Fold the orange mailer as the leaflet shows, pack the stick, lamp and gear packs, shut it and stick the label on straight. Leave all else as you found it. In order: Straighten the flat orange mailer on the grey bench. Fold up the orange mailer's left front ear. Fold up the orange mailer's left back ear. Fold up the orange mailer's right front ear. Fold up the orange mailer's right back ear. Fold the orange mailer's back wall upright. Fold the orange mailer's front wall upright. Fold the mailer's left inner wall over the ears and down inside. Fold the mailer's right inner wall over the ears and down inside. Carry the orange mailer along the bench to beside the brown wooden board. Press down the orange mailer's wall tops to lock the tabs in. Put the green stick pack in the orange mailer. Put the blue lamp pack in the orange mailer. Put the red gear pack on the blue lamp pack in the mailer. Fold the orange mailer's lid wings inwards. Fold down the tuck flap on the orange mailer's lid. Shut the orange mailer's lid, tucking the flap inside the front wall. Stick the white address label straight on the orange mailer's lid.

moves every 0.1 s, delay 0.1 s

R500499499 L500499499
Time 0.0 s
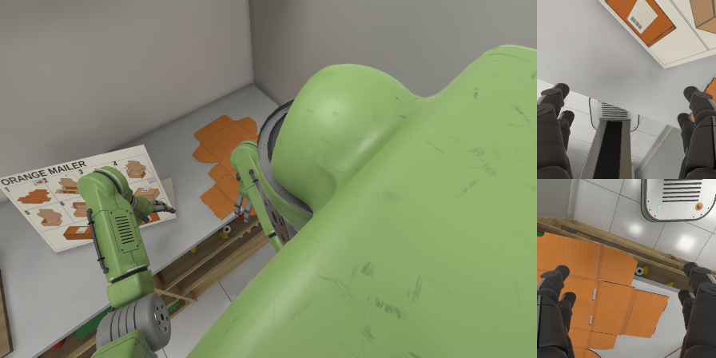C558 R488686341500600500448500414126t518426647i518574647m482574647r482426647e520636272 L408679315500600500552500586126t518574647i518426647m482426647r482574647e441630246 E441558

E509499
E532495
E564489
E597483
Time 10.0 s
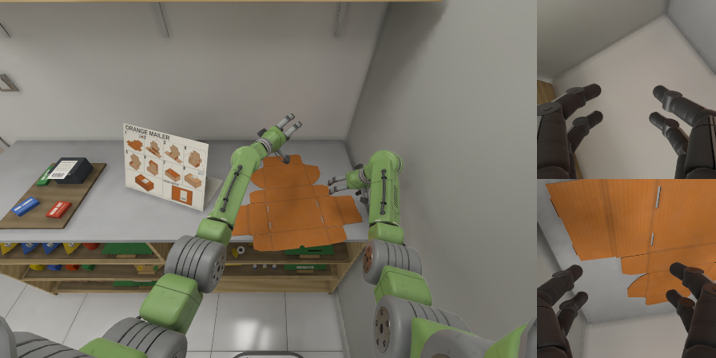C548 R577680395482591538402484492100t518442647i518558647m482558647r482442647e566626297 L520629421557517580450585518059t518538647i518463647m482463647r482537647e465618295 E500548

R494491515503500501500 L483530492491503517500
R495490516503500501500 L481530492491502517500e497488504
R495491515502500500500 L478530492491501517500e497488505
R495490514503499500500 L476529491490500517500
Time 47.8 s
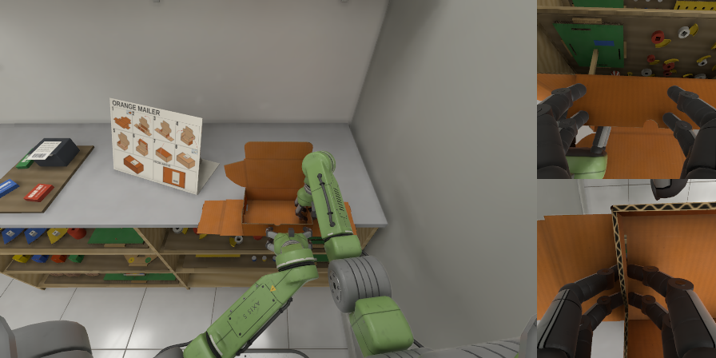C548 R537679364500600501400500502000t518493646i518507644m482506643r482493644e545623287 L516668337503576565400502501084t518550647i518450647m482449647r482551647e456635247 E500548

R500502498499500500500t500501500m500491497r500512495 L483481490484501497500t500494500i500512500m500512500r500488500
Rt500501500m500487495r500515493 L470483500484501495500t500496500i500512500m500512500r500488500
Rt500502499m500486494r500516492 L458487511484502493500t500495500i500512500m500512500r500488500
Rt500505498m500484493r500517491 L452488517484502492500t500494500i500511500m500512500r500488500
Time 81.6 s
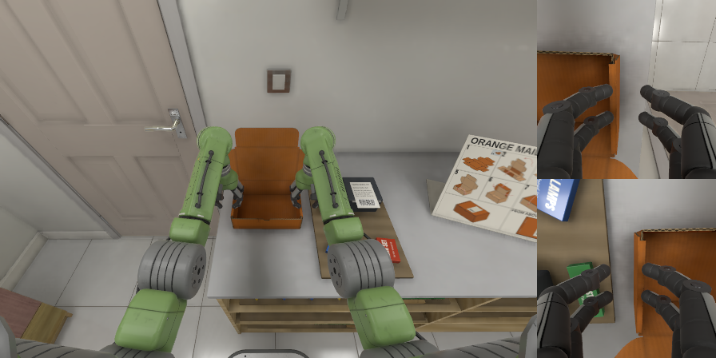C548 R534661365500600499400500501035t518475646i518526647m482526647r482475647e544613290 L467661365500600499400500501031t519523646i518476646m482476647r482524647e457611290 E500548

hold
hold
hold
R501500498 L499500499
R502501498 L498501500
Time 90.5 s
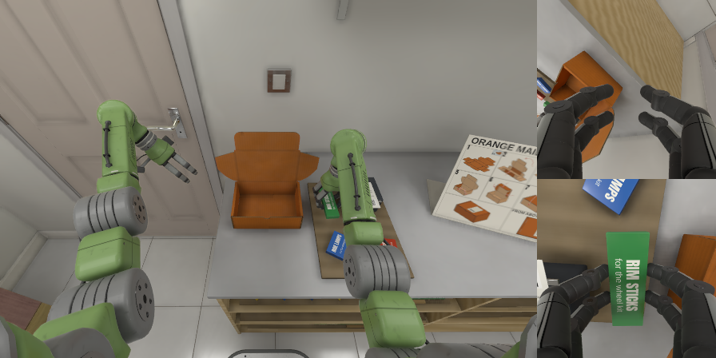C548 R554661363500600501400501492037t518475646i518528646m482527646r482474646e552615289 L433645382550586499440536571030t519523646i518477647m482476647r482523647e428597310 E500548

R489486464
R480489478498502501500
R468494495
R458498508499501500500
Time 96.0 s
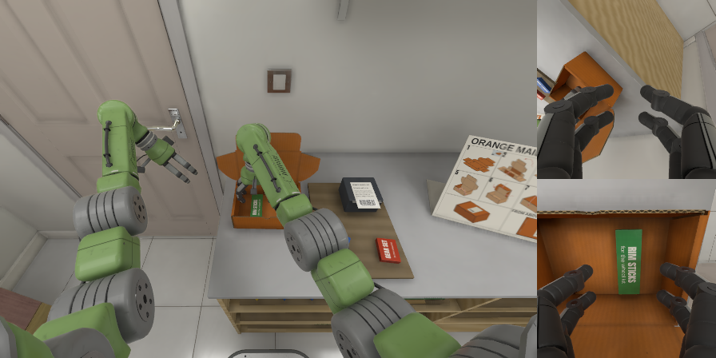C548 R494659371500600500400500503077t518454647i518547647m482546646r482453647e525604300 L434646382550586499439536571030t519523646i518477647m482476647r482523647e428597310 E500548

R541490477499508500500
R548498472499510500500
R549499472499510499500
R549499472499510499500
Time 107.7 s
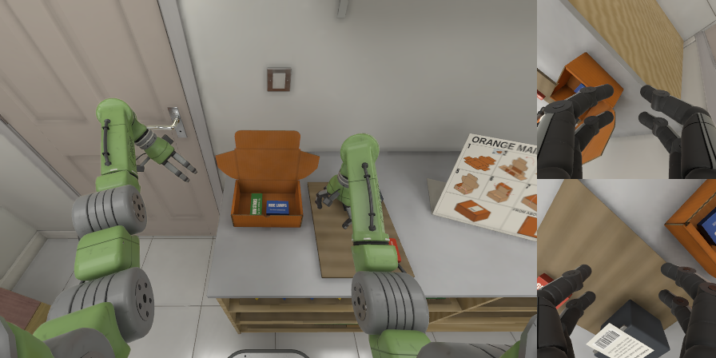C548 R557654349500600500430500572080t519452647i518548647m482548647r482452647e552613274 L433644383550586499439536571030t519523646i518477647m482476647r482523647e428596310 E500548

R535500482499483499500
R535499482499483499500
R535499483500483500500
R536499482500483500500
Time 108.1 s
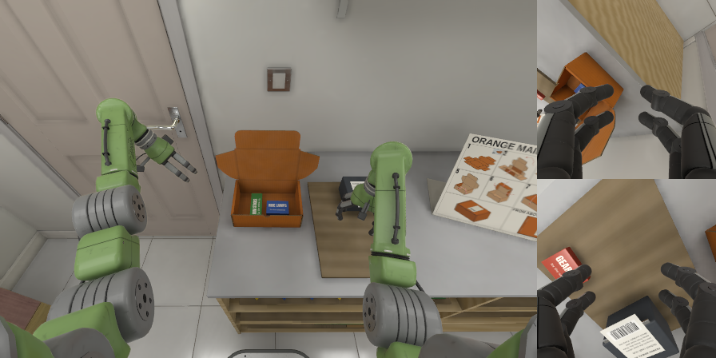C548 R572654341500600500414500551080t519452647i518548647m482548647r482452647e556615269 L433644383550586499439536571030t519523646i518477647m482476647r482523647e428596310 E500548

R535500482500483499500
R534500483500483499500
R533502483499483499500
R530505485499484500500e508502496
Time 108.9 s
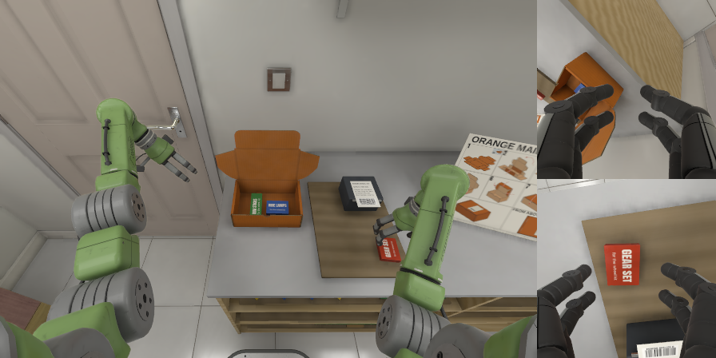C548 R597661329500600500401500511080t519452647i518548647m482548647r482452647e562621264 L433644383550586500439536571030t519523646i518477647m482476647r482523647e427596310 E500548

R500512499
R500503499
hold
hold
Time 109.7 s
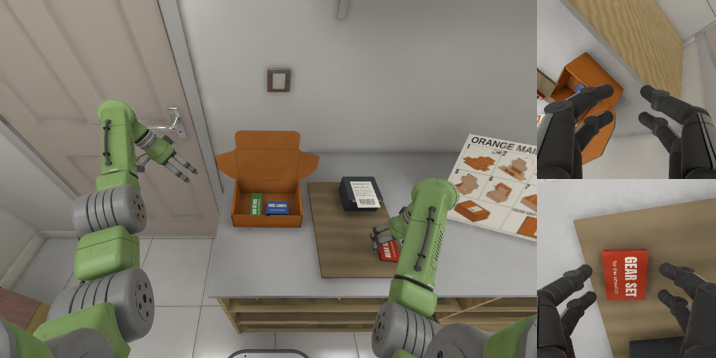C548 R597672329500600499401500512076t519453647i518545647m482547647r482454647e562625263 L433644383550586500439536571030t519523646i518477647m482476647r482523647e428596310 E500548

R501514499t500503500i500495500m500495500r500505500
R500512498t500499500i500502500m500501500r500499500
R500507498t500499500
Rr500498500
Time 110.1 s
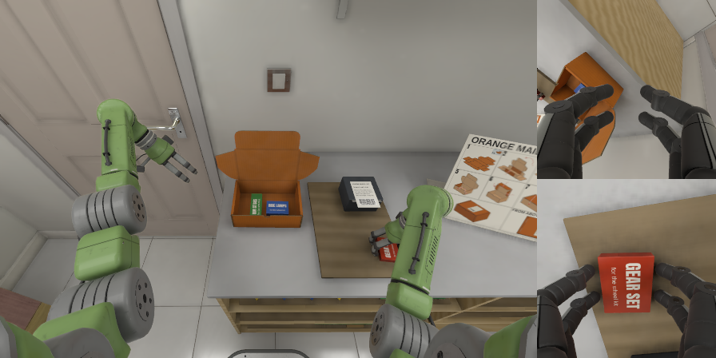C548 R598678329500600500401500512071t519456647i518543647m482543647r482457647e562629263 L433644383550586500439536571030t519523646i518477647m482476647r482523647e428596310 E500548

hold
Rm500502500
Rt500503500i500497500m500498500r500503500
Rt500505500i500495500m500495500r500505500
Rt500505500i500495500
Rt500505500i500495500m500495500r500505500
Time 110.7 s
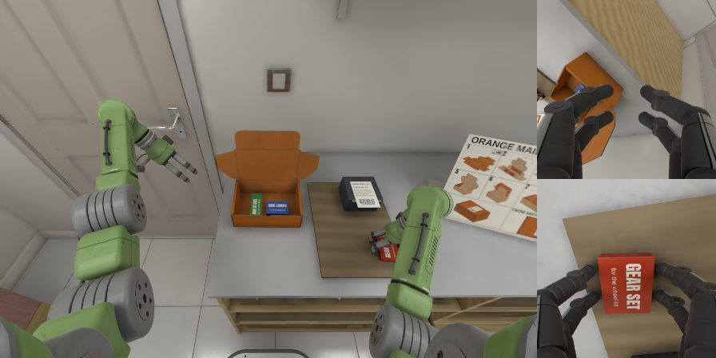C548 R598678329500600500401500512067t519458647i518542647m482542647r482458647e562629263 L433644383550586500439536571030t519523646i518477647m482476647r482523647e428596310 E500548

Rt500505500i500495500m500495500r500505500
Rt500505500i500495500m500495500r500505500
Rt500505500i500495500m500495500r500505500
Rt500500499i500499500m500495500r500505500
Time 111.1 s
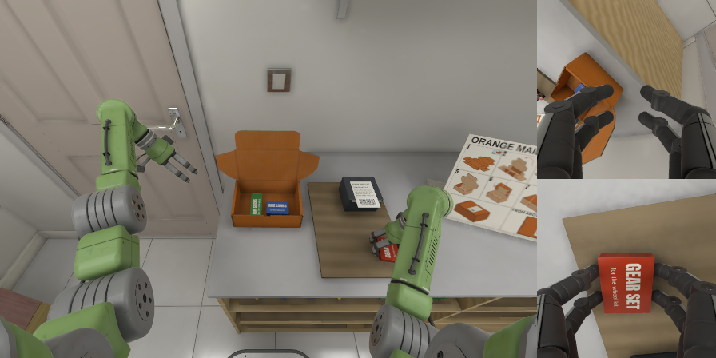C548 R598678329500600500401500512057t519464647i518537647m482537647r482463647e562629263 L433644383550586500439536571030t519523646i518477647m482476647r482523647e428596310 E500548

Rt500502500i500498500m500498500r500502500
Rt500506499i500492499m500493499r500507499
Rt500510499i500487498m500488498r500512498
Rt500510498i500484497m500485497r500514497
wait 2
R500491499i500486498
R500480499
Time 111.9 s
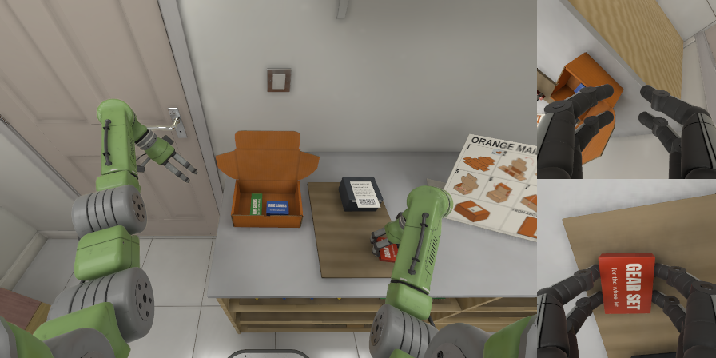C548 R598678329500600500401500512054t519466647i518536646m482536646r482466646e562629263 L433644383550586500439536571030t519523646i518477647m482476647r482523647e428596310 E500548

R500467500
R499459500
R495458501
R488463504
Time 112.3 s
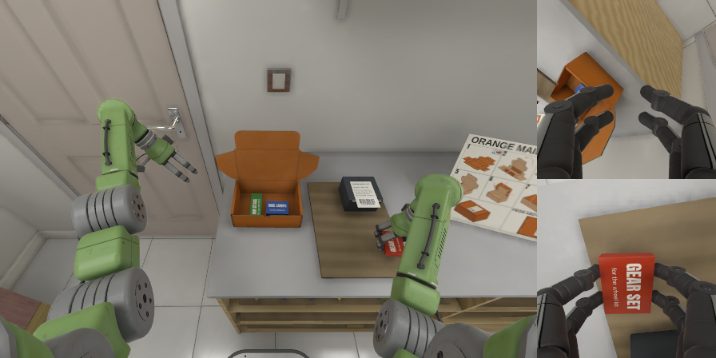C548 R597665329501600500401501512054t519466647i518536646m482536646r482466646e562622264 L433644383550586499439536571030t519523646i518477647m482476647r482523647e427596310 E500548

R474477512500499501500
R461491518
R455498521500499500500
R454500521500498500500
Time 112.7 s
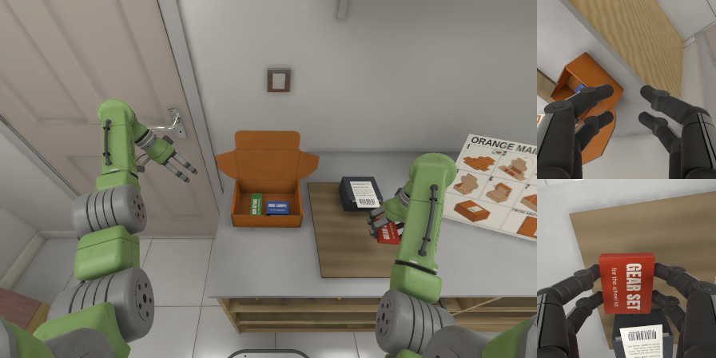C548 R584655336500600500401500511054t519466647i518536646m482536646r482466646e558614267 L433644383550586500439536571030t519523646i518477647m482476647r482523647e427596310 E500548

R454501521
R453500521501498501500
R453500521e488500518 Le500499501
R454500521500498501500
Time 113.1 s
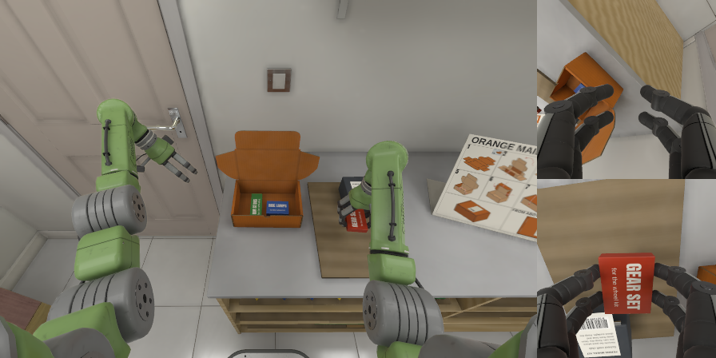C548 R566655345501600499400501509054t519466647i518536646m482536646r482466646e555613271 L433644383550586500439536571030t519523646i518477647m482476647r482523647e428596310 E500548

R454500521
R454500521501499501500
R454500521501498501500
R454500521
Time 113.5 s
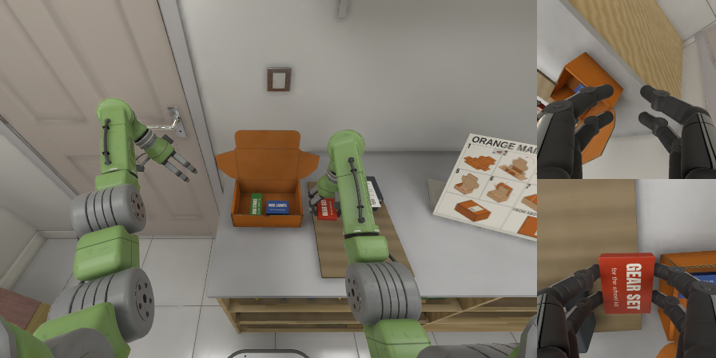C548 R546655355500600499400500507054t519466647i518536646m482536646r482466646e549611280 L433644383550586500439536571030t519523646i518477647m482476647r482523647e428595310 E500548

R454500521501499500500
R455500521501498500500
R457499520
R460499518501499501500
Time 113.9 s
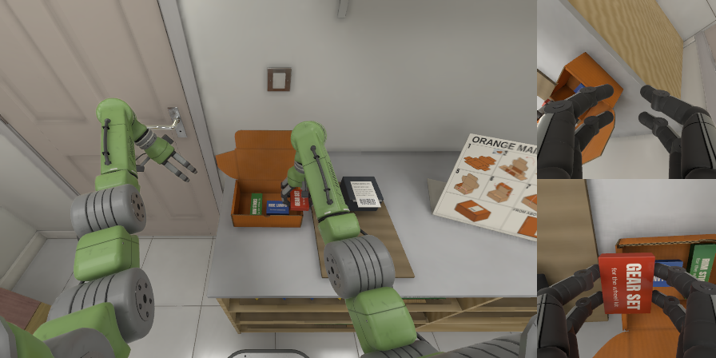C548 R523656366501600499400501504054t519466647i518536646m482536646r482466646e538606293 L433644383550586500439536571030t519523646i518477647m482476647r482523647e428595310 E500548

R470499514501499501500
R480499509
R492499504
R499499500
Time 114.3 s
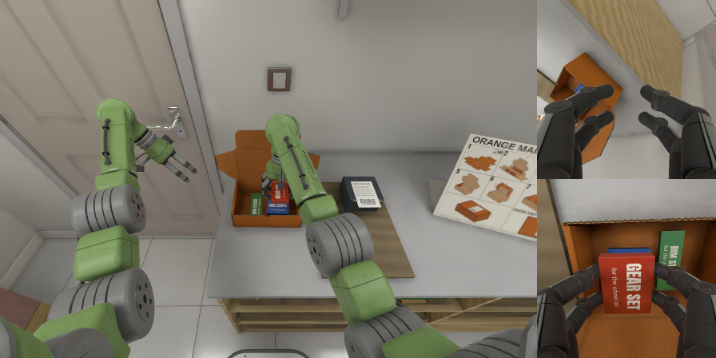C549 R511656371501600499400501503054t519466647i518536646m482536646r482466646e533602298 L434644382550586500439536571030t519523646i518477647m482476647r482523647e428595309 E500548

hold
hold
hold
hold
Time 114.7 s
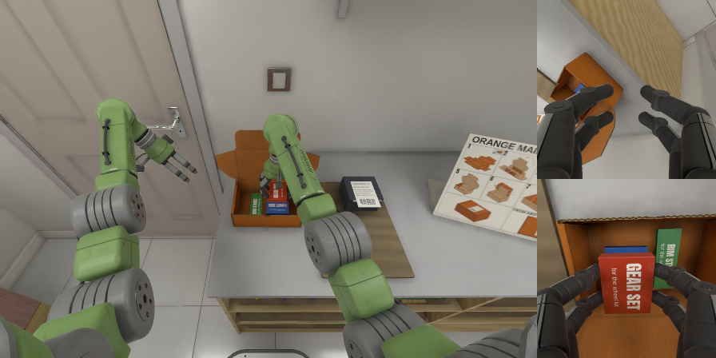C548 R510656372500600500400500503054t519466647i518536646m482536646r482466646e533603298 L433644382550586500439536571030t519523646i518477647m482476647r482523647e428595310 E500548

R501508499501499500500
R501518499500498500500
R502528498500498500500
R501532499
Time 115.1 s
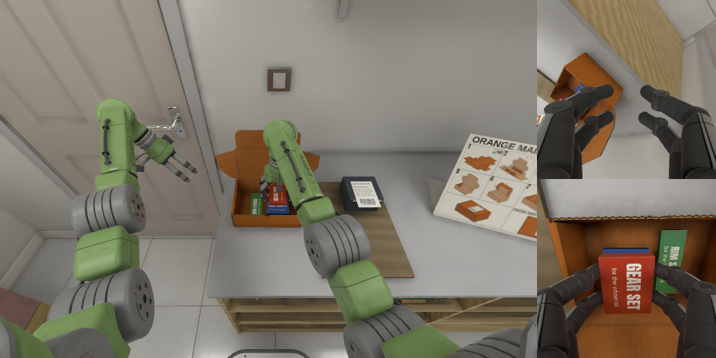C548 R510661372500600499400500501054t519466647i518536646m482536646r482466646e533605298 L434644382550586500439536571030t519523646i518477647m482476647r482523647e428595310 E500548

R501529499
R501521499
R501515498
R501512498
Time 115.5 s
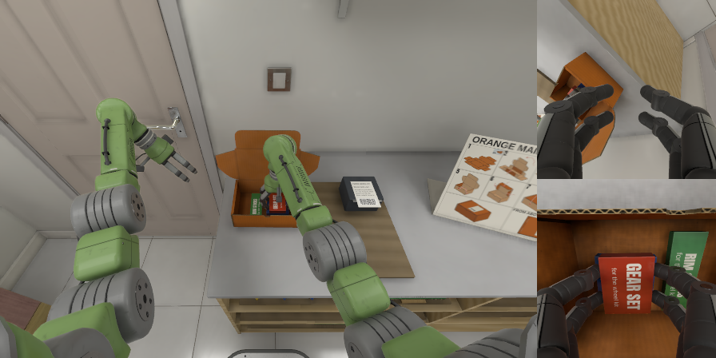C548 R511674371500600500400500500054t519466647i518536646m482536646r482466646e533612297 L433644382550586500439536571030t519523646i518477647m482476647r482523647e428595309 E500548

R501506499
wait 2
Rt500505499i500493499m500493499r500506499
Rt500499500i500499500m500499500r500501500
Ri500501500m500501500r500499500
Rt500499500i500502500m500502500r500499500
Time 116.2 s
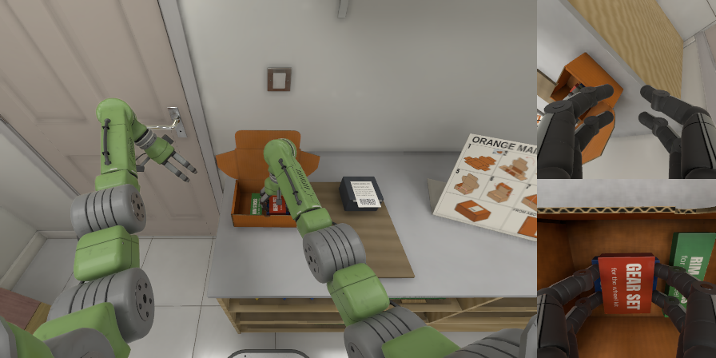C548 R511675372500600500400500500058t519464647i518537646m482537646r482464646e533612297 L434644383550586500439536571030t519523646i518477647m482476647r482523647e428595310 E500548

Rt500498500i500502500m500502500r500498500
Rt500497500i500503500m500503500r500497500
Rt500494500i500506500m500506500r500494500
Rt500496500i500507500r500493500
Ri500506500m500502500r500494500
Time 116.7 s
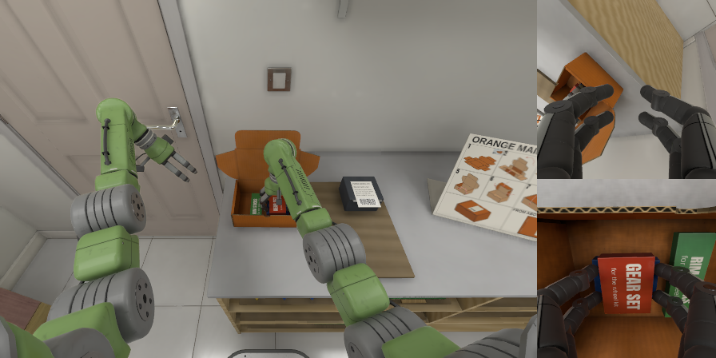C548 R511676372500600500400500500068t519459647i518542646m482542646r482459646e533612297 L433644383550586500439536571030t519523646i518477647m482476647r482523647e428595310 E500548

Ri500501500
Ri500498500
Rr500501500
Rr500502500
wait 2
R501489498t500506500i500494500m500494500r500505500 L506494501503505499500t500503500i500497500m500498500r500503500
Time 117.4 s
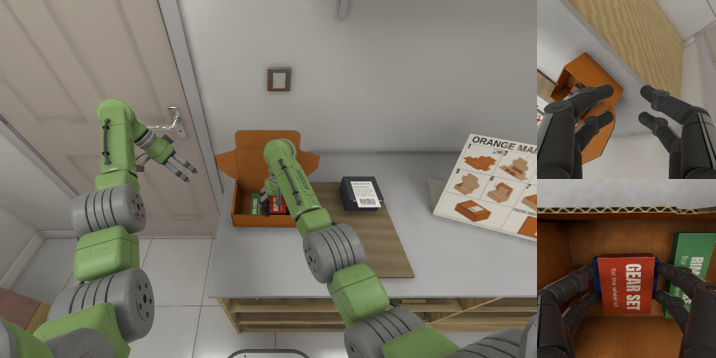C548 R511676372500600500400500500068t519459647i518543646m482543646r482457646e533612297 L433644382550586500439536571030t519523646i518477647m482476647r482523647e428595310 E500548

R501476498t500511500i500489500m500489500r500511500e500494503 L510490503507509497500e501496504
R501464499t500512500i500488500m500488500r500512500 L512487505509511496500m500498500e501499504
R502459499t500505500i500489500m500489500r500512500 L513487505509512495500e500500506
R507464499501497501500t500505500i500495500m500495500r500505500 L514486506510513495500
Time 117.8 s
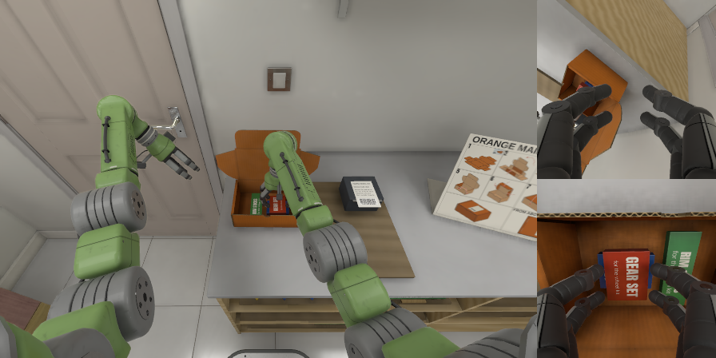C548 R510666372500600500400500500049t519469647i518533646m482534646r482466646e533610297 L437641384554584501449532580035t519526647i518475647m482475647r482526647e428595310 E500548

R514474498503493502500i500496500m500496500r500504500 L514487505510513495500
R521484498504489503500t500510497i500488497m500488497r500512497 L514487505510512495500
R526488498506487503500t500501500i500498500m500498500r500502500 L514486505510512495500
R528491498507485503500 L514486506510512495500
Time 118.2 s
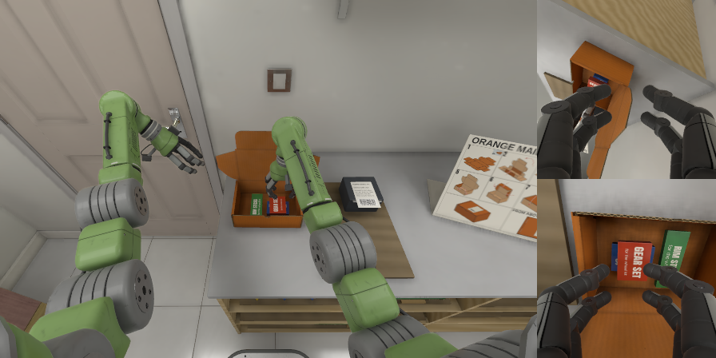C548 R517655371497600506401497488029t518477645i518522645m482522645r482478645e539609293 L443635388561579502471521593036t519526647i518474647m482474647r482526647e429593313 E500548

R528492498507485503500 L514486506509512495500
R528492498507485503500 L513487505509512495500
R528492498507485504500 L513487505510512495500
R528493498507485504500 L511488505509511495500
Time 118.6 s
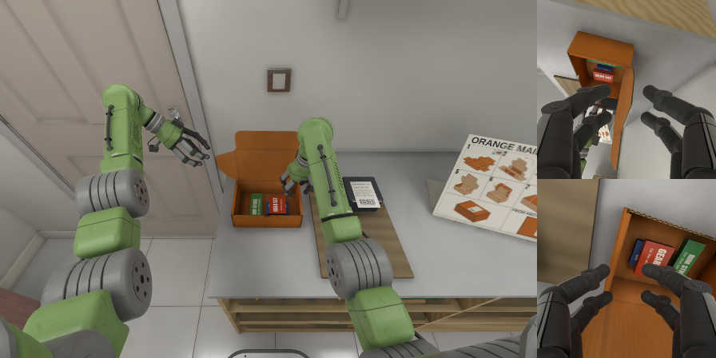C548 R527651371490599514405495468036t519474647i518526646m482526646r482474646e544612289 L448630391567575500488510599036t519526647i518474647m482474647r482526647e429590316 E500548

R528492498507485503500 L510489504507509496500
R528492498507485503500 L506494501504505498500
R528492498507485503500
R528493498507485503500 L501499497
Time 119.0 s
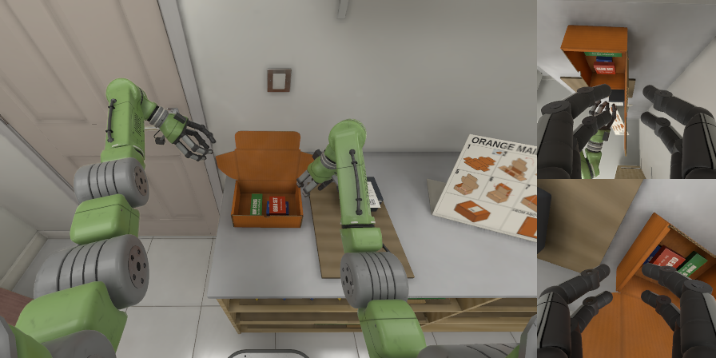C548 R540648371480595522417495444036t519474647i518526646m482526646r482474646e552616284 L452626393571571499502500600036t519526647i518474647m482474647r482526647e429587319 E500548

R526492500508485504500e516506502 Le500499500
R523491502508485504500
R520490503507485503500
R516489505506485504500
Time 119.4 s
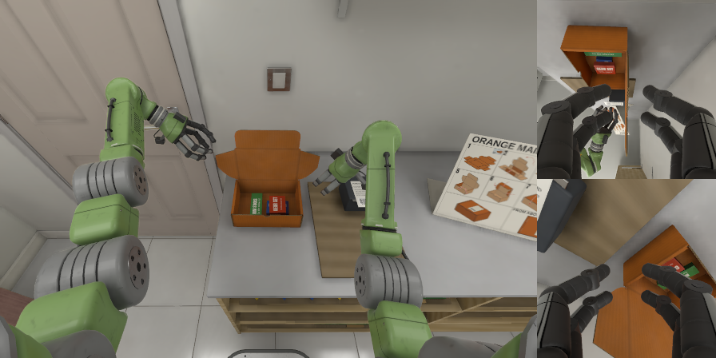C548 R551643372469591527433499426036t519474647i518526646m482526646r482474646e559617285 L452625393571571499501500600036t519526647i518474647m482474647r482526647e429586319 E500548

R512489508505485506500
R507488510503485507500
R504488512502485507500
R501487514502485507500
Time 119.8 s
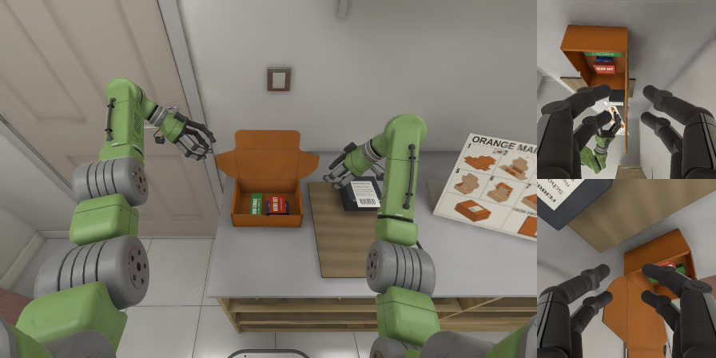C548 R555638376455586524452499412036t519474647i518526646m482526646r482474646e565611293 L452625393571571499501500600036t519526647i518474647m482474647r482526647e429586319 E500548

R498486516503485507500
R496485516503485508500
R495485516502485508500
R495485517502486507500
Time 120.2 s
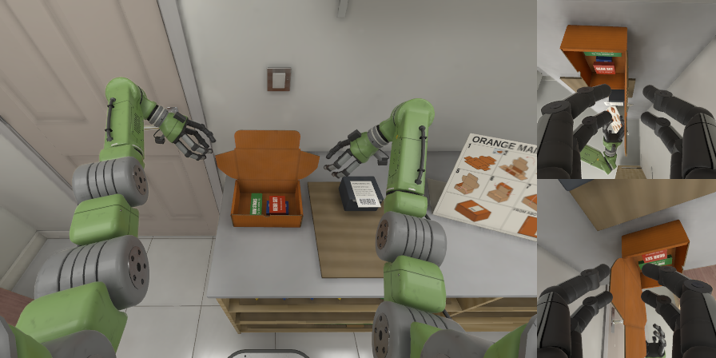C548 R554633382442580515472498404036t519474647i518526646m482526646r482474646e568604301 L452625393571571499501500600036t519526647i518474647m482474647r482526647e429586319 E500548

R495485517503486507500
R495486515503487507500
R496487512502489505500
R498491506502494503500
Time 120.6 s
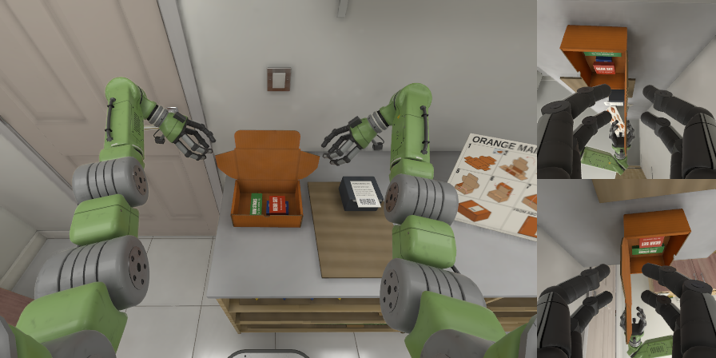C549 R551627390430572502496498400036t519474647i518526646m482526646r482474646e573587316 L452625393571571499501500600036t519526647i518474647m482474647r482526647e429586319 E500548

hold
R500499497
hold
hold
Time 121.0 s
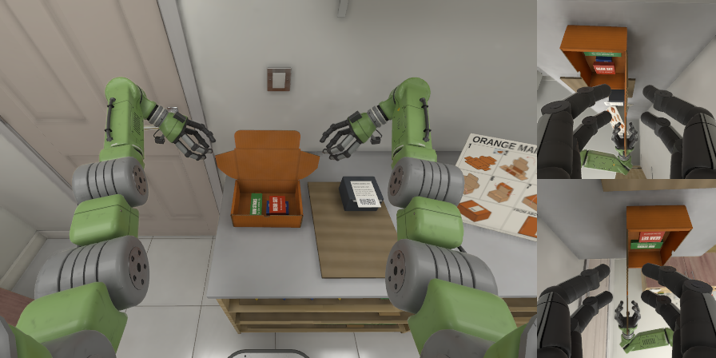C549 R551625392429571501499500400036t519474647i518526646m482526646r482474646e573586317 L452625393571571499501500600036t519526647i518474647m482474647r482526647e429586319 E500548

hold
hold
R499499497
hold
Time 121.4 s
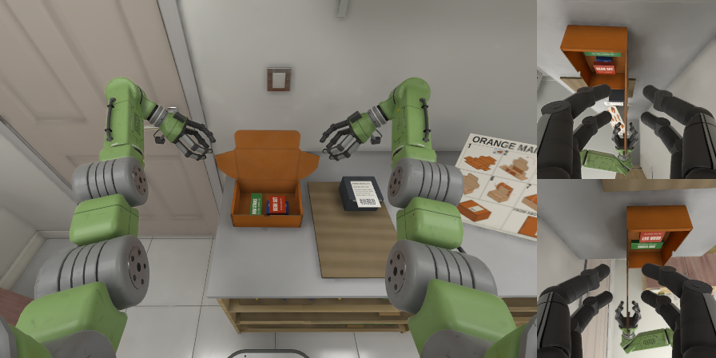C549 R551625392429571501499500400036t519474647i518526646m482526646r482474646e573586316 L452626393571571499501500600036t519526647i518474647m482474647r482526647e429586319 E500548

hold
hold
R492506494501500500500t500503500i500498500m500498500r500502500 L508506495501500500500t500497500i500503500m500503500r500496500
R484514491502500500500t500505500i500496500m500496500r500505500 L515514492502500500500t500495500i500505500m500506500r500494500
R479520493t500505500i500496500m500496500 L520520492502500500500t500495500i500505500r500494500
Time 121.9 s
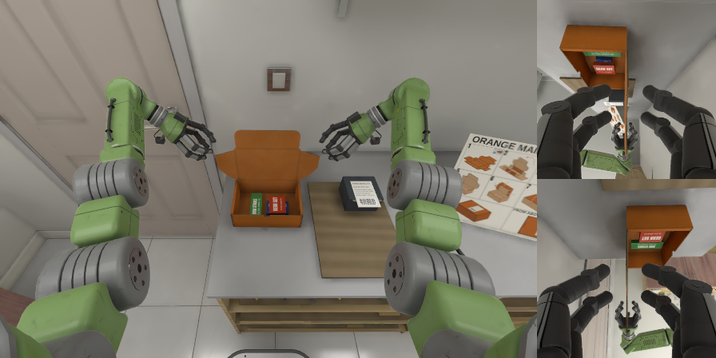C549 R548628390429571501499501400033t519476647i518525646m482525646r482475646e571591314 L454628392571571499501499600033t519524647i518476647m482475647r482525647e431591317 E500548

R478521496t500504500i500496500m500496500r500505500 L522520496t500499500i500501500m500502500r500498500
R480520498t500503499i500496499m500496499r500504499 L521519498t500491497i500513495m500513495r500486495
R484515499t500514495i500481493m500481493r500519493 L516515499t500498500i500502500m500502500r500498500
R491507499t500502500i500498500m500498500r500502500 L509509498t500493498i500510497m500510497r500489497
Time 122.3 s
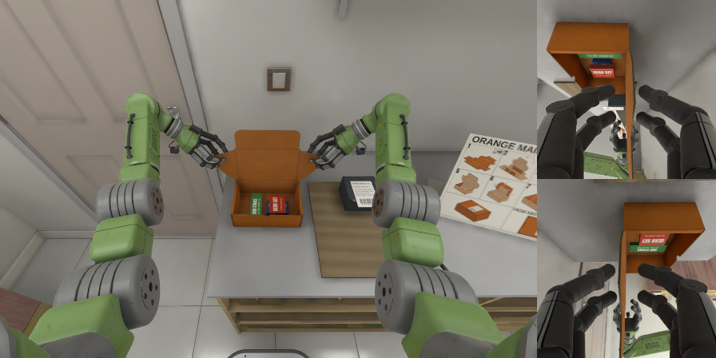C548 R540636390429571502499501400022t519481646i518519646m482519646r482482646e566598313 L463636391571571500501498600017t519517645i518484645m482485645r482515645e436599315 E500548

Rt500509497i500488496m500488496r500512496 Lt500503502i500496502m500495502r500505502
R500499497t500493503i500508504m500508504r500491504
Rt500494502i500507503m500507503r500492503 Lm500494502
Lt500501500
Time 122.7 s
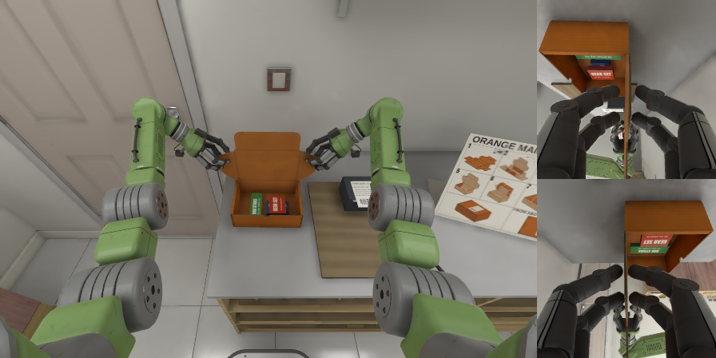C549 R538638390429571502499501400007t518488644i518510644m482511644r482490644e566599313 L464638391571571500501498600019t519518647i518483646m482483646r482516646e436600315 E500548

hold
R500499499
L499499498
hold
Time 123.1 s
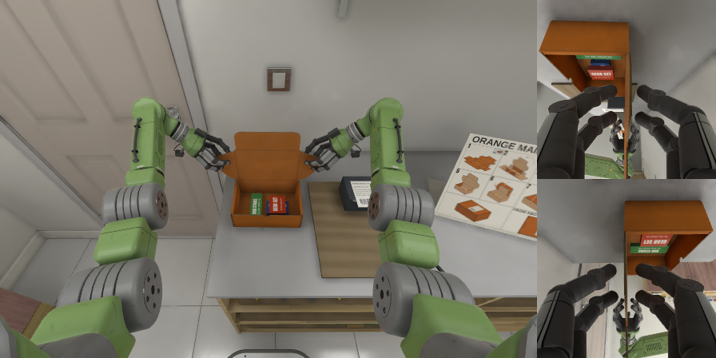C548 R538638390429571502499502400021t519481647i518519647m482519647r482481647e566599313 L464638391571571500501498600022t519519647i518481646m482481647r482519647e436600315 E500548

R500498498
hold
hold
Rt500505500i500495500m500495500r500505500 Lt500495500i500504500m500505500r500495500
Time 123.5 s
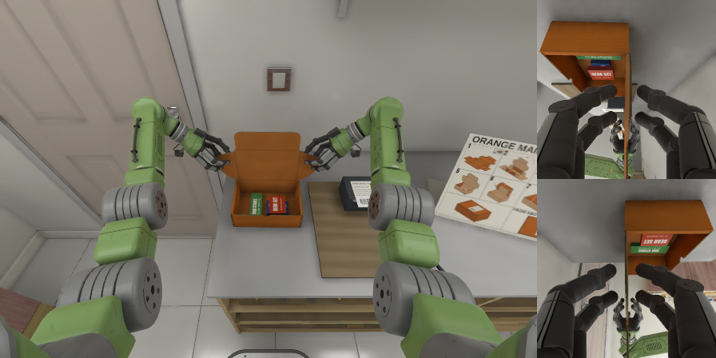C548 R538637390429571502499502400021t519481647i518519647m482519647r482481647e566599313 L464638391571571500501498600022t519519647i518481646m482481647r482519647e436600315 E500548

hold
Rt500505500i500494500m500495500r500506500 Lt500495500i500505500m500505500r500494500
Rt500505500i500494500m500495500r500506500 Lt500495500i500505500m500505500r500494500
Rt500505500i500494500m500495500r500506500 Lt500495500i500505500m500505500r500494500
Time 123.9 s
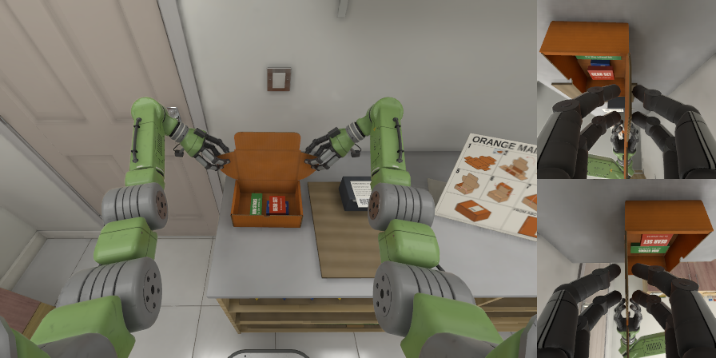C549 R538637390429571502499502400010t519487647i518513647m482514647r482486647e566599313 L464638391571571500501498600012t519513647i518486646m482486647r482513647e436600315 E500548

Rt500505500i500494500m500495500r500506500 Lt500495500i500505500m500505500r500494500
Rt500505500i500494500m500494500r500506500 Lt500495500i500505500m500506500r500494500
Rt500505500i500498500m500494500r500505500 Lt500495500i500505500m500506500r500495500
Rt500507497i500489495m500490496r500511495 Lt500499500i500501500m500502499r500498499
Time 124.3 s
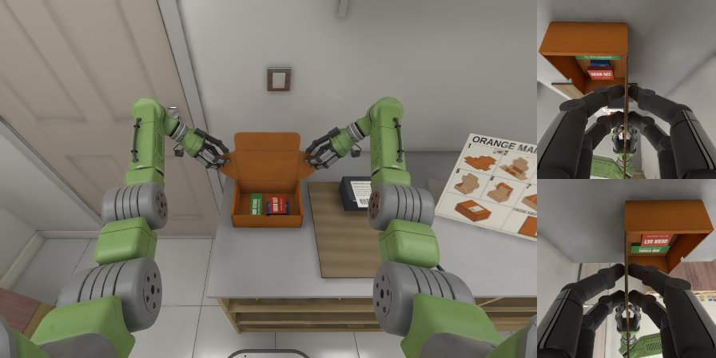C548 R538637390429571502499502400000t519492647i518508648m482508648r482492648e566599313 L464638391571571500501498600000t519507647i518491647m482491648r482508648e436599315 E500548

R500500498t500519489i500471482m500473483r500528482 Lt500487493i500519490m500519489r500480489
Rt500529479i500457466m500459467r500541466 Lt500475484i500535476m500535475r500464474
Rt500531477i500455462m500457463r500543463 Lt500468476i500544464m500544463r500455462
Rm500457464 Lt500469477i500543465m500543464r500456463
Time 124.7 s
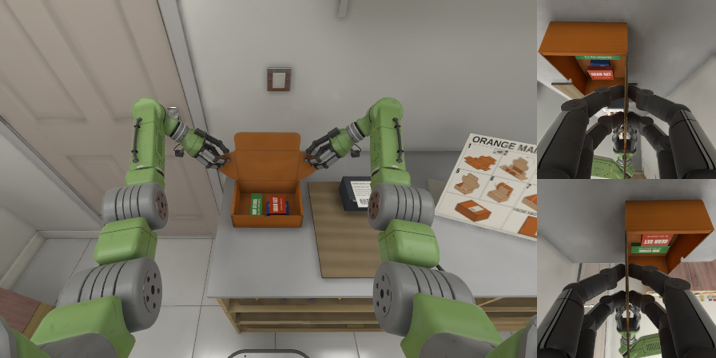C549 R538638390429571502499501400000t519495646i518507646m482506646r482495646e566599313 L464638391571571500501498600000t519505646i518493646m482493646r482505646e436600315 E500548

Ri500456463m500458465r500542465 Lt500470478m500543465r500457464
Rt500529479 L499498498t500471479
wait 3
R501498497500504500500 L499498497500497500500
R500499495500510500500 L500498495500491500500
R500499493500514500500 L501499493499485500500
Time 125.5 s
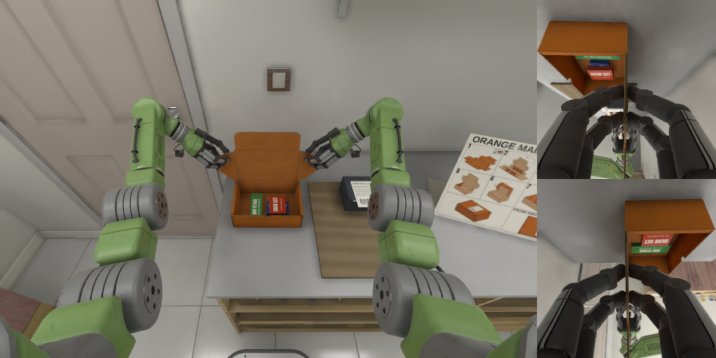C549 R538638390429571505495501400000t519495645i518507646m482506646r482495646e565602310 L464638391571571503498498600000t519505645i518493646m482493646r482505646e436603312 E500548

R499498491500516500500 L501498491499483500500
R498499492499518500500 L501498492499483499500
R498499493499518500500 L502499493499482499500
R498499493499517500500 L503499493499482500500
